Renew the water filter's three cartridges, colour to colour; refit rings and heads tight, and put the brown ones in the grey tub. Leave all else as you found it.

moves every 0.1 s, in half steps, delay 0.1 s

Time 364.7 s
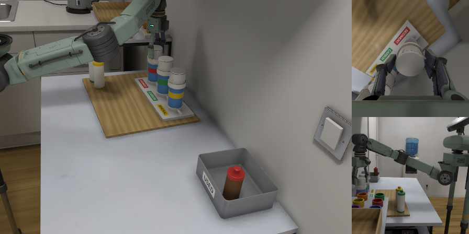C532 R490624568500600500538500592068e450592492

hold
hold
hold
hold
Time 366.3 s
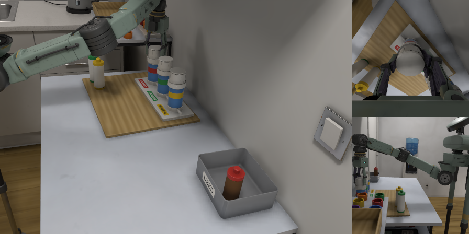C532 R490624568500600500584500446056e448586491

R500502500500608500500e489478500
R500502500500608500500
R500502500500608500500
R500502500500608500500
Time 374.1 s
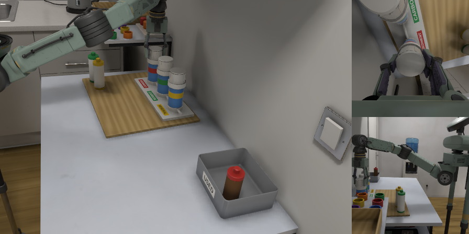C532 R490626568500600499401500510057e445579491

R500500500502512499500
hold
hold
R500500500498502501526
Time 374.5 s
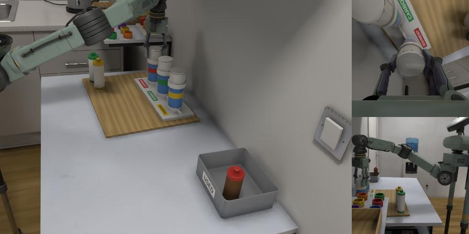C532 R490626568500600500401500514056e445579491

hold
hold
R499500498
hold
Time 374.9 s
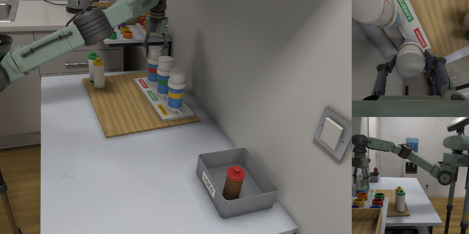C532 R490626568500600500401500515079e445579491

hold
R500496500
R500480500
R500462500
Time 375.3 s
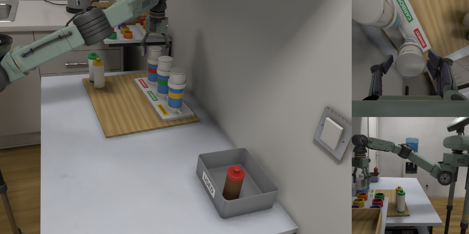C532 R490625568500600500401500515082e444578491

R500450500500502500500
R502448495
R507456482500504500500
R515470465500506500500
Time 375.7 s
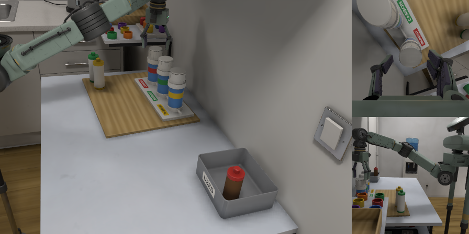C532 R490614567500600500401500516082e442575493

R527482441500508500500
R533492425500510500500
R535500420500512500500
R534508422500510500500
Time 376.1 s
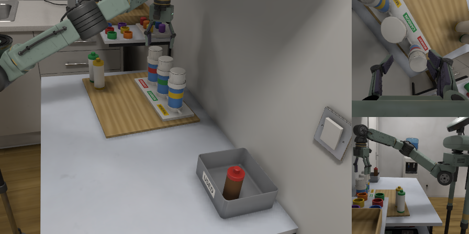C532 R496611553500600500403500523082e442574484

R528512438500508500500
R518512460500506500500
R509510481
R504508494
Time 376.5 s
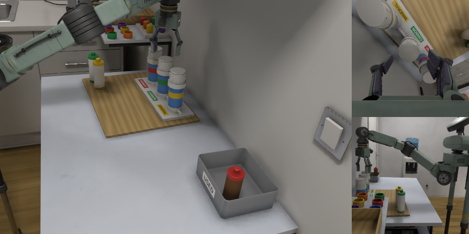C532 R502613542500600500404500529082e442574478

hold
hold
hold
R498518501500502500500
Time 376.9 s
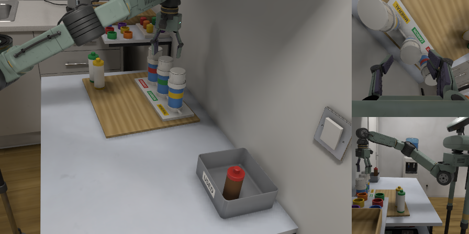C532 R502614541500600500404500529082e442575477

R497538499
R499546498500502500500
R500542500500504500500
R500530500e507516491
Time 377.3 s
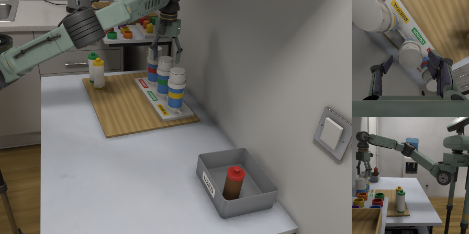C532 R502622541500600500405500530082e443577474

R500520500500502500500
R500510500500502500500
hold
hold
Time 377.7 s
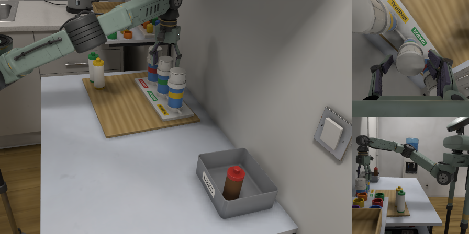C532 R502625541500600500405500532082e443579474

R500500500500500500466
hold
hold
hold
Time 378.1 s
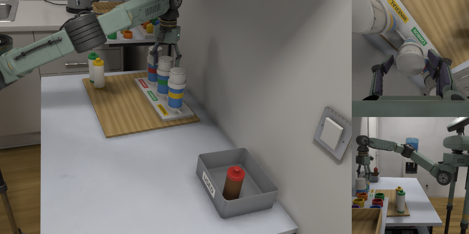C532 R502625541500600500405500532069e443579474

hold
hold
hold
hold
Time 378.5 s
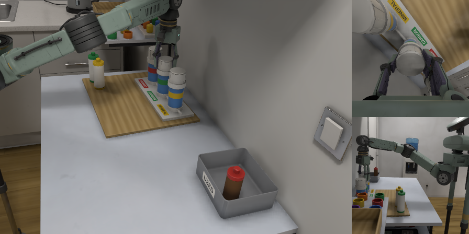C532 R502625541500600500405500532056e443579474

R498500501500492500500
R498500501500456500500
R498500501500414500500
R498500501500394500500
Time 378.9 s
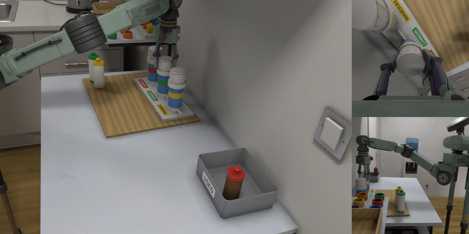C532 R502625541500600500401500511056e444580473

R498500501500388500500
R498500501500388500500
R497500499500390500500
R497500499500390500500
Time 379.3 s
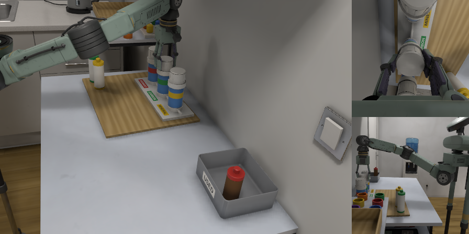C532 R502625541500600500424500435056e446584473

R497500499498388501500
R497500499498390501500
R497500499500392500500
R497500499498390501500
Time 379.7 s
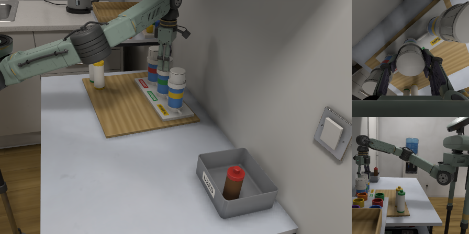C532 R502625541501600500505500400056e447587473

R499500498498390501500
R499500498498390501500
R499500498498390501500
R499500498498390501500
